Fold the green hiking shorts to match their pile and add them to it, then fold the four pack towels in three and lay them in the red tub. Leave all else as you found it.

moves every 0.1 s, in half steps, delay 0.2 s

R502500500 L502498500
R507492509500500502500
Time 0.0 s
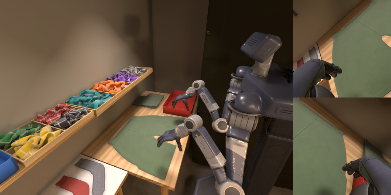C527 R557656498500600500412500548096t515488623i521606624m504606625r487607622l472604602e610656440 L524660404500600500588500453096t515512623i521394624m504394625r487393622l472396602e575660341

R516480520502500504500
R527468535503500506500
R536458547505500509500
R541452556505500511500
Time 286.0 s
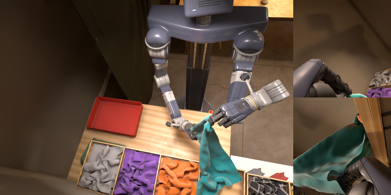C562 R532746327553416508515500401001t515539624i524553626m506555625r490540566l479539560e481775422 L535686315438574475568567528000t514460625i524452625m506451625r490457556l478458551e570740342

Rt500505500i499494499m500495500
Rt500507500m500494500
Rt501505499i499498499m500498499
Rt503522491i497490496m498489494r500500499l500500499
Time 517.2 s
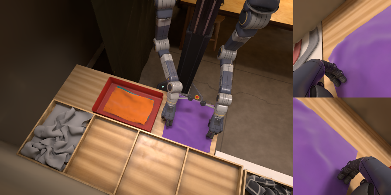C562 R534770351499600498476498403048t514514624i524578625m506577625r490540566l478539560e521711453 L594770333500600497523503597048t515486624i523423625m506423625r490460566l479461559e619710434

R500506510t500504500i500495500m500495500 L502506510t500496500i500504500m500504500
R500506510t501504500i500495500m500495500 L503506509t501496500i500504500m500504500
R500506510t501504501i500495500m500495500 L503506509t501497501i500504500m500504500
R500506510i500494500m500495500 L503506509t501497501i500504500m500504500
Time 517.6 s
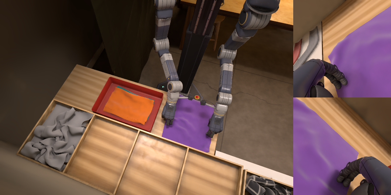C562 R535770352499600498476498403037t514519624i524571625m506571625r490540566l478539560e520711455 L594770334500600497523503597039t514482624i523429625m506428625r490460566l479461559e619710435

Rt501503501i500494500m500495500 L502506510t500497501i500504500m500504500
R501508508t500504500i500494500m500495500 L502506510t500496500i500504500m500504500
R500508510t500505500i500494500m500495500 L501506508t500496500i500504500m500504500
R500508510t501505500i500494500m500495500 L501506508t500496500i500504500m500504500
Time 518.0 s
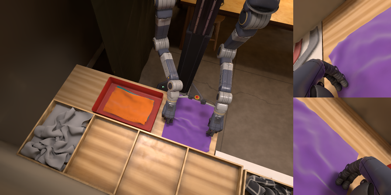C562 R535770353499600498476498403026t514523624i524564626m506565625r490540566l478539560e520711456 L594770335500600497523503597029t515477624i523434625m506433625r490460566l479461559e619710437

R498508510t501504500i500494500m500495500 L503506509i500504500m500504500
R498508510t501505500i499494500m500495500 L503506509t501497500i500504500m500504500
R500508510t501505500i499494500m500495500 L501506508t500497500i500505500m500504500
R500508510t500505500i500493499m500494499 L501506508t500497501i500505500m500505500
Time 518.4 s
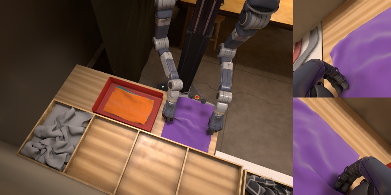C562 R535770355499600498476497403015t515528624i524557626m506559626r490540566l478539560e520711457 L594770336500600497523503597019t515473624i523439625m506438625r490460566l479461559e619709438

R500508510t500505500i500493499m500494500 L502506510i500505500m500505500
R500508510t500506500i500494499m500494500 L502506510t500497501i500505500m500505500
R500508510t500506500m500495500 L503506509t500496500i500506500m500505500
R499508508t500506500m500494500 Lt500496500i500507499m500505500
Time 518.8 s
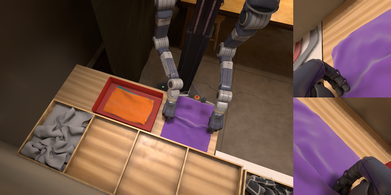C562 R536770356499600497476497403004t515533625i524549625m506554626r490540566l478539560e520711458 L595770338500600497523503597009t515468624i524444626m506443625r490460566l479461559e619709439

Rt500503499m500497499 Lt500495500i500508499m500505500
Rt502519493i497491496m499491495r500500499l500500498 Lt500494500i499502499m500506500
Rt504535484i494484492m498484490r500500497l501500497 Lt501497499i499502499m500504499
Rt506545474i491479489m497479486 Lt502479493i497510496m499509495r500500499l500500499
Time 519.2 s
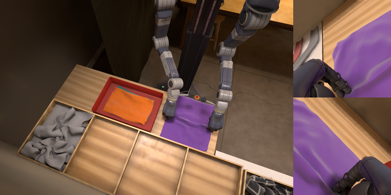C562 R536770356499600497476497403000t515535625i524548625m506550626r490540566l478539560e520711458 L595770338500600496522503597003t514467625i525449626m506448626r490460566l479461559e619709440

Rr500500497l501501497 Lt505464483i495517492m498516490r500500497l500500497
Rm497480486r500500497 Lt507454474i493521489m497520487
Rr500500497l501500498 Lr500500497
Rr500500497l500500498 Lr500500497l501499498
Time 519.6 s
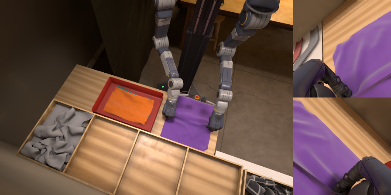C562 R536770356499600497476497403000t515537624i524547625m507548625r490540563l479539556e520711458 L595770338500600497522503597000t514465625i523453624m506451625r490460564l479460557e619709440

Rr500500497l500500498 Lm497520487l501499498
Rl500500498 Lt507455474i493519489r500500497l501499498
Rr500501498l500501498 L501508504r500500497l500500498
Ll500500498
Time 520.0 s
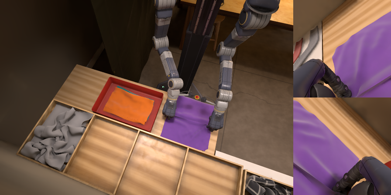C562 R536770356499600497476497403000t516537624i524547625m506548625r490540559l479540553e520711458 L595770338500600497523503597000t514464625i523455624m506452625r490460561l479460555e619709440

Rr500501498 Lr500499498l500500498
Rr499501499l500501499 Lr500499498l500499498
R497500506500502500500 L502500502
R497486506r500502499l500501499 L502488502500502500500r499499499
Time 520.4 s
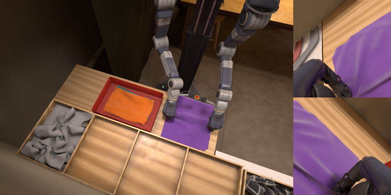C562 R536770356499600497476497403000t516537624i524547625m506548625r490541557l478541552e520711458 L595770338500600497522503597000t514464625i523455624m506452625r490459558l479459552e619709440

R497468504496502501500 L502470500496504501500
R499450504493502503500 L502450500493504503500m497521486r500498499
R499440506493504503500 L500438502491506503500
R499434504491504503500 L500434502492506501500i494515491
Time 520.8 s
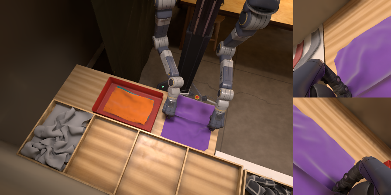C562 R535764357498600495474494403000t516537624i524547625m506546624r490543556l478542551e519711460 L595763338498600495524506597000t515461624i522458623m506451625r490458557l478459551e619709442

R500432502491504503500 L500432500491506503500
R498432502490502502500 L500432500490506502500
R498432502490500502500 L500432500490508502500
R497432504489500504500 L498430502489508504500
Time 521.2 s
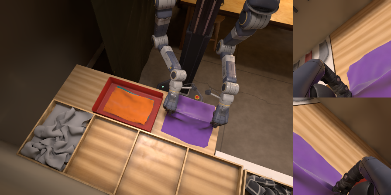C562 R535749357496599488472487405000t516537624i524547625m506546624r490543556l478542551e519711462 L594748338497599487529513595000t515461624i522457623m506451625r490457556l478459551e619708444

R497432504489502504500 L498430502489508504500e491498503
R497432504490502502500 L498432502489508504500
R497432504490500502500 L498432500489506504500
R495432503491500505500 L496432499491506505500
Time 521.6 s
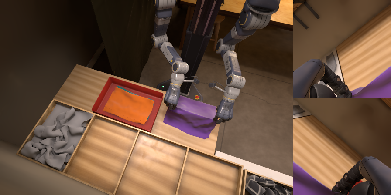C562 R535733357494598479471478407000t516537624i524547625m506546624r490543556l478542551e518711463 L594733337492598480534522591000t515461624i523457623m506451625r490457556l478459551e618707445

R495432503491500505500 L498432502491508503500
R496432501490500502500 L498432502490508502500
R496432501490502502500 L496432499489506504500
R495432503489502504500 L496432499491504505500
